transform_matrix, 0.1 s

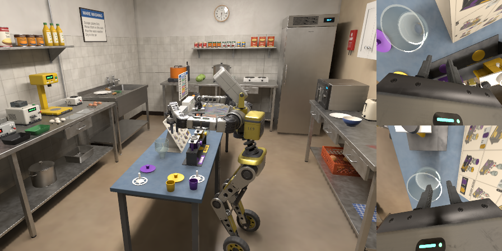R 486 -251 195, 0 0 -100, 88 47 0, 36. L 522 115 211, -1 -1 -100, -43 -91 1, 36. Base. Camera -424 1694 875, 44 -84 -32, -89 -46 -2
right matrix: -0.466 0.885 -0.005 0.486 0.885 0.466 0.004 -0.251 0.006 -0.002 -1.000 0.195; gripper: 0.036
left matrix: 0.905 -0.425 -0.006 0.522 -0.425 -0.905 -0.007 0.115 -0.002 0.009 -1.000 0.211; gripper: 0.036
base: 0.000 0.000 0.000

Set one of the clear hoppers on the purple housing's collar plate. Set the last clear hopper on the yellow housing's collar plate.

right matrix: -0.477 0.879 0.002 0.496 0.879 0.477 0.001 -0.264 0.000 0.002 -1.000 0.186
left matrix: 0.945 -0.327 -0.004 0.564 -0.327 -0.945 -0.005 0.135 -0.002 0.006 -1.000 0.195
